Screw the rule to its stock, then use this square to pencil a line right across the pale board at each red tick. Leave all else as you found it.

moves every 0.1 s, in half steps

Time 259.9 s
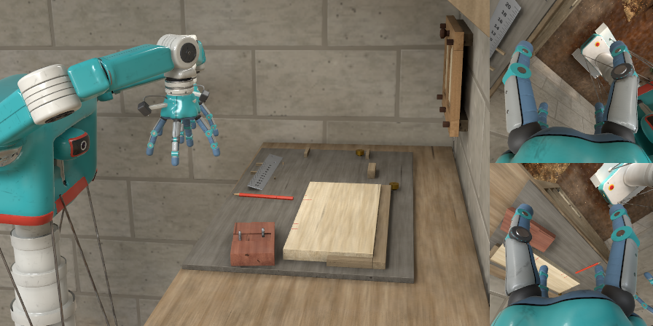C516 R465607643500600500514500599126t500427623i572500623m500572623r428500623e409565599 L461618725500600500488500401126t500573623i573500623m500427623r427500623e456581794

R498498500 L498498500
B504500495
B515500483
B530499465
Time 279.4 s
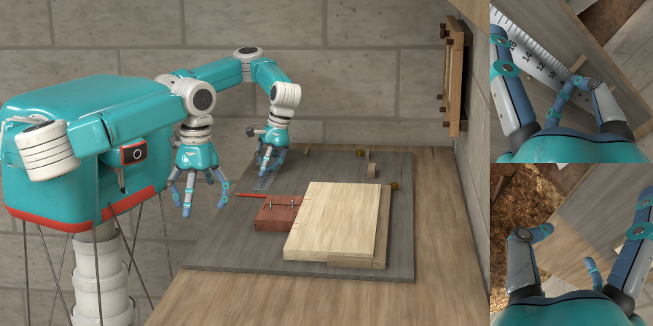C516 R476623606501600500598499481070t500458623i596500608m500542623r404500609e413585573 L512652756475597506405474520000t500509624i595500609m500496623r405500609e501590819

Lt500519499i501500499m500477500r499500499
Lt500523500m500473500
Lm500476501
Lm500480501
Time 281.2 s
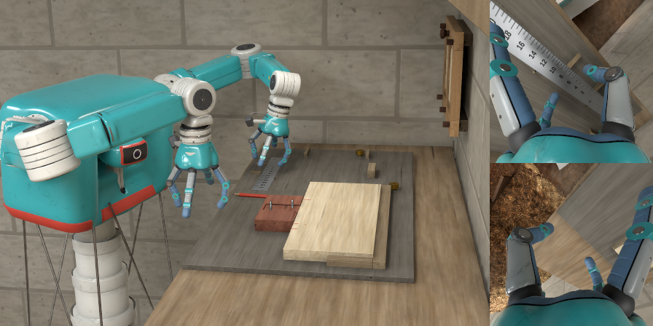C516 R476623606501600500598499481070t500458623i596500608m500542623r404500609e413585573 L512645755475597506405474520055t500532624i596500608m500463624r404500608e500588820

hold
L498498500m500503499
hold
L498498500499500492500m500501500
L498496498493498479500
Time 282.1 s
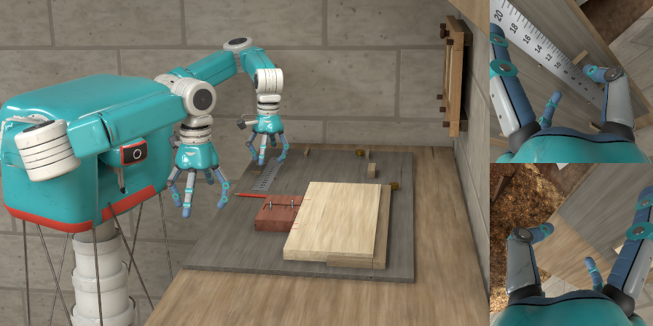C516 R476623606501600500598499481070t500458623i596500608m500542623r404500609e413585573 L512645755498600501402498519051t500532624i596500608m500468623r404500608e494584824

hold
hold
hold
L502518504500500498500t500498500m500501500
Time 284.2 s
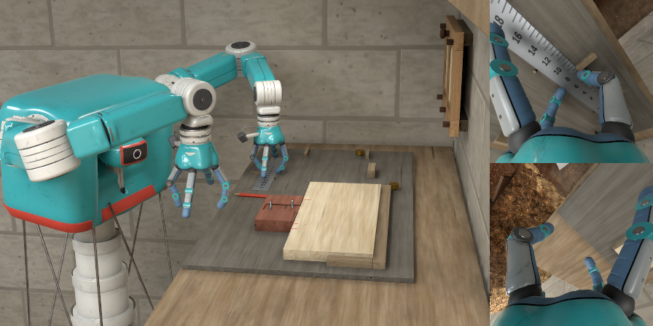C516 R476623606501600500598499481070t500458623i596500608m500542623r404500609e413585573 L513653755501600500402500519029t500521623i596500608m500478624r404500608e496586824

Lt500500499
Lt500500499m500507499
L498502502m500507499
L496492502t500498499m500503498
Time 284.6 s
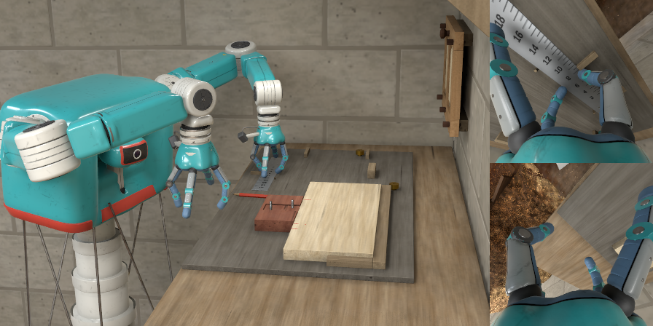C516 R476623606501600500598499481070t500458623i596500608m500542623r404500609e413585573 L514653755501600500402501519028t500522623i596500608m500481624r404500608e495586824

L496478502t500486493i498500502m500520489r502500502
L496456502t500475486i497500503m500535475r503500503
L498436500i495500504m500529479r505500504
L498424500t500509506i501500499m500489508r499500499
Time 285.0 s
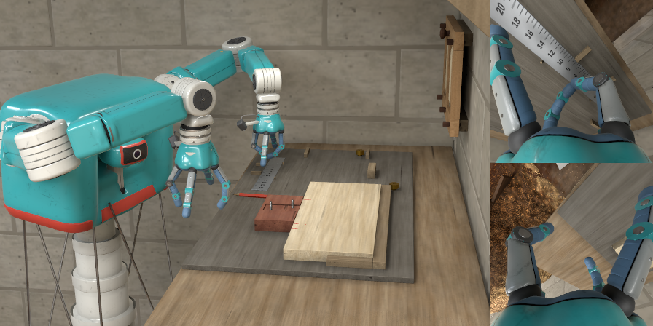C516 R476623606501600500598499481070t500458623i596500608m500542623r404500609e413585573 L513643755501600500402501519000t500508617i593500611m500500614r407500611e494583824

L498422502t500507507m500490510
L500436502t500504505
L500456500t500494502m500499504
L498478500t500489500m500504501
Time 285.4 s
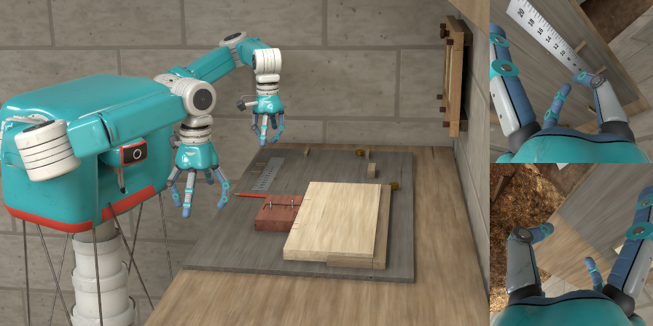C516 R476623606501600500598499481070t500458623i596500608m500542623r404500609e413585573 L513631755501600500402501519006t500510624i596500609m500491624r404500609e493580824

Lm500505500
Lt500493497m500507496
Lt500483489i498500502m500524483r502500502
Lt500479485i495500504m500529477r505500504
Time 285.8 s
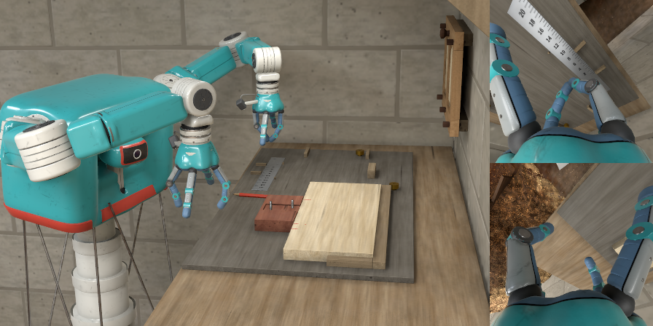C516 R476623606501600500598499481070t500458623i596500608m500542623r404500609e413585573 L513631755501600500402500518000t500503622i595500609m500495623r405500609e493580824

Lt500487492m500519487
L498506502t500492494m500515490
L501524504t500507499i501500499m500498497r499500499
L501542504t500521501i504500497m500479501r496500497
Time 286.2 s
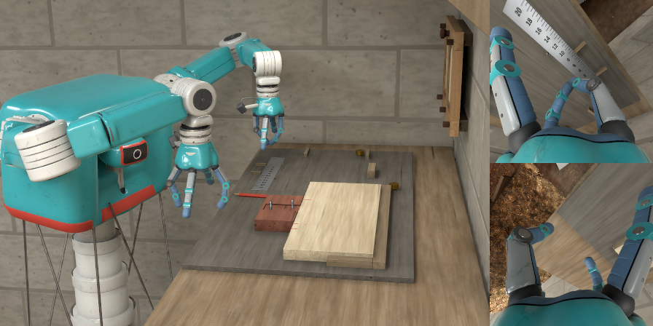C516 R476623606501600500598499481070t500458623i596500608m500542623r404500609e413585573 L514635756500600500402500518000t500506622i592500612m500494621r408500612e492580824

L501554506502500500500t500524501m500472502
L499552506t500522501i504500497m500476502r496500497
L499540504
L498526502t500505500m500495500
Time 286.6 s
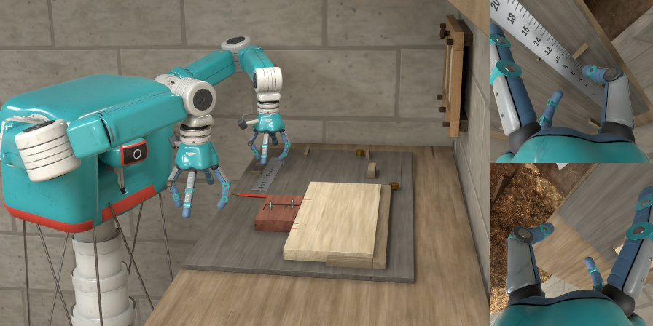C516 R476623606501600500598499481070t500458623i596500608m500542623r404500609e413585573 L513645757500600501402500518049t500531623i597500608m500469623r403500608e493583825

L498514502500502500500
hold
L500500500
Lt500499500m500501500
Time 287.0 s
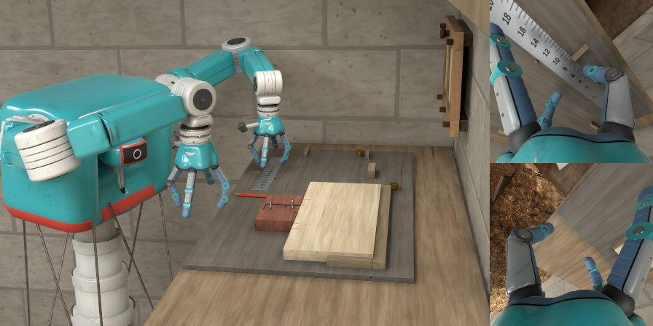C516 R476623606501600500598499481070t500458623i596500608m500542623r404500609e413585573 L514647757500600501402500519050t500532623i597500608m500468623r403500608e493584825

hold
hold
L498514502
L498532502498498500500
L498534502
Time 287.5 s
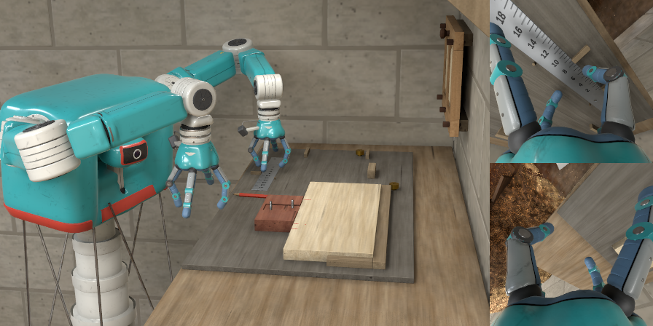C516 R476623606501600500598499481070t500458623i596500608m500542623r404500609e413585573 L514650757500600501402500519048t500531623i597500608m500469623r403500608e494585825

L498524500
L498512500
hold
hold
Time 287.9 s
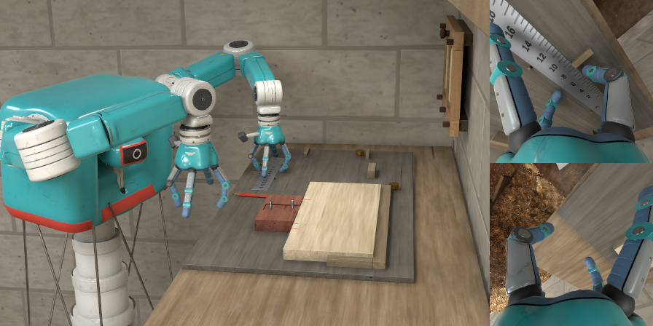C516 R476623606501600500598499481070t500458623i596500608m500542623r404500609e413585573 L514653757500600500402500518048t500531623i597500608m500469623r403500608e494586825

L498502500t500496500m500504500
hold
Lt500495500m500505500
Lt500495500m500505500
Lt500495500m500505500
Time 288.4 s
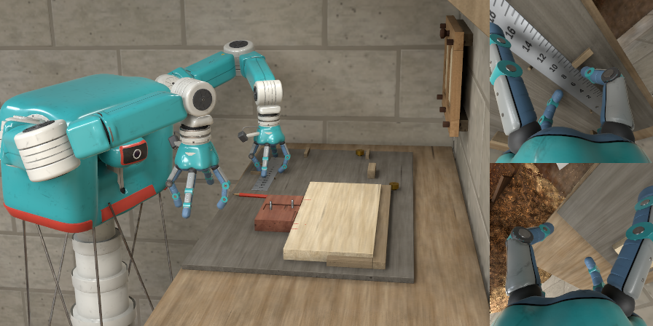C516 R476623606501600500598499481070t500458623i596500608m500542623r404500609e413585573 L513653757500600500402500518042t500527623i597500608m500472623r403500608e494586825

Lt500495500m500505500
L500502500t500494500m500505500
Lt500494500m500505500
Lt500493499m500505500
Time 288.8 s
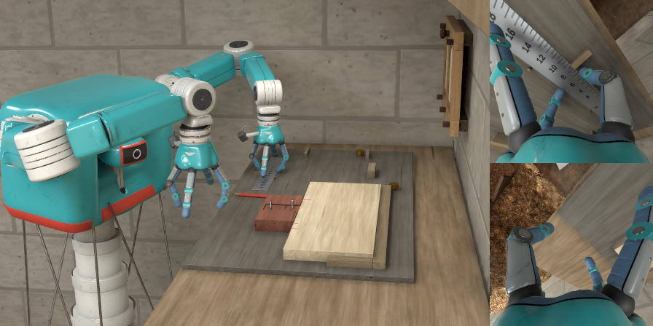C516 R476623606501600500598499481070t500458623i596500608m500542623r404500609e413585573 L513653757500600501402499518035t500524624i597500608m500476624r403500608e494586825

L502502500500500498500t500492499m500506500
Lt500493499m500506500
L498502502t500494500m500506500
Lt500499499m500507499e500494498
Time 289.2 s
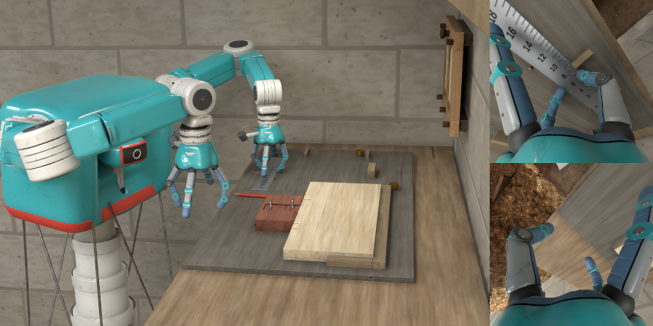C516 R476623606501600500598499481070t500458623i596500608m500542623r404500609e413585573 L513653757501600500402500518028t500520624i597500608m500479624r403500608e494586825

Lm500508499
Lt500491496i499500501m500512495r501500501
Lt500477489i497500503m500528483r503500503
Lt500467479i495500505m500540468r505500505
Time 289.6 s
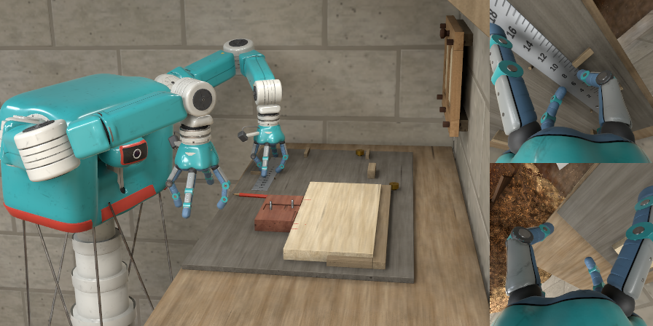C516 R476623606501600500598499481070t500458623i596500608m500542623r404500609e413585573 L514653757501600500402501519028t500520624i595500610m500479624r405500610e494585825

L498500502t500465475i493500505m500543462r507500505
L498496502i494500505r506500505
L498488502i495500504r505500504
L498480500i494500504r506500504
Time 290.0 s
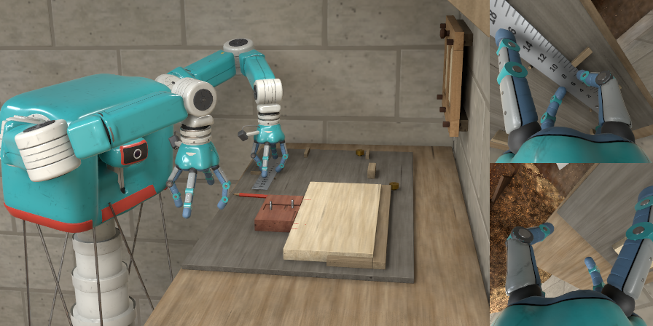C516 R476623606501600500598500481070t500458623i596500608m500542623r404500609e413585573 L514652757500600501402500519027t500520624i588500615m500479625r412500615e494585825

L498462500
L498446500
L498428500i496500502r504500502
L498416502i495500503r505500503
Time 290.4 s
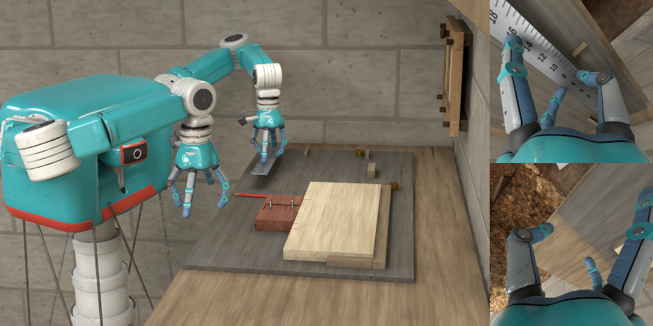C516 R476623606501600500598499481070t500458623i596500608m500542623r404500609e413585573 L513640757500600501402500518027t500520624i582500619m500479625r418500619e492581825

L498426502
L498450500i496500502r504500502
L500474500
hold
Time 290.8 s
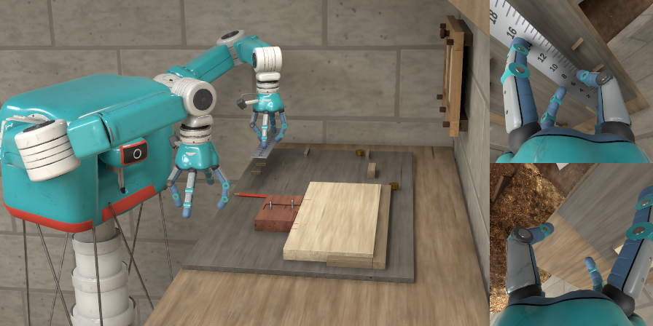C516 R476623606501600500598499481070t500458623i596500608m500542623r404500609e413585573 L514631757500600501402500518027t500520624i578500621m500479625r422500621e491579825

L498496500i498500501r502500501
hold
B500500499
B498500492
B496500478
B493500462
